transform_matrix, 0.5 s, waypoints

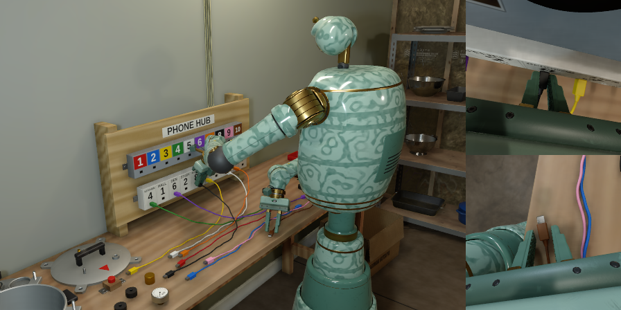R 208 153 21, -19 47 -86, 93 38 0, 26. L 569 178 134, 48 0 -88, 1 -100 0, 14. Base. Camera -653 1362 818, 62 -72 -32, -76 -65 -2
right matrix: -0.325 0.926 -0.193 0.208 0.795 0.378 0.473 0.153 0.511 0.000 -0.859 0.021; gripper: 0.026
left matrix: 0.876 0.006 0.482 0.569 0.007 -1.000 0.000 0.178 0.482 0.003 -0.876 0.134; gripper: 0.014
base: 0.000 0.000 0.000

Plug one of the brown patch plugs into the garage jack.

right matrix: -0.325 0.926 -0.193 0.211 0.796 0.378 0.473 0.153 0.511 0.000 -0.859 0.020; gripper: 0.000
left matrix: 0.863 0.006 0.505 0.568 0.008 -1.000 -0.002 0.178 0.505 0.005 -0.863 0.133; gripper: 0.000
base: 0.000 0.000 -0.001
